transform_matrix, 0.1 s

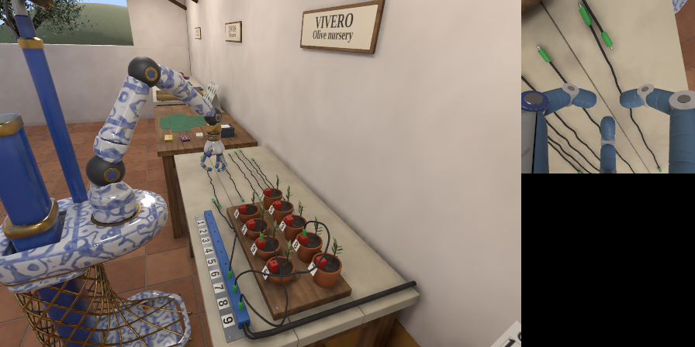R 473 153 133, -1 0 -100, -45 89 0, 30, tips 0 -23 133, 20 11 132, -20 11 133. Base. Camera 143 -928 680, 41 79 -45, 89 -45 3
matrix: -0.893 -0.449 -0.007 0.473 -0.449 0.893 -0.004 0.153 0.008 0.000 -1.000 0.133; gripper: 0.030; thumb: 0.000 -0.023 0.133; index: 0.020 0.011 0.132; middle: -0.020 0.011 0.133
base: 0.000 0.000 0.000

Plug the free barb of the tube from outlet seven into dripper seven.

matrix: -0.897 -0.442 -0.007 0.459 -0.442 0.897 -0.004 0.122 0.008 0.000 -1.000 0.102; index: 0.020 0.012 0.132; middle: -0.020 0.012 0.133
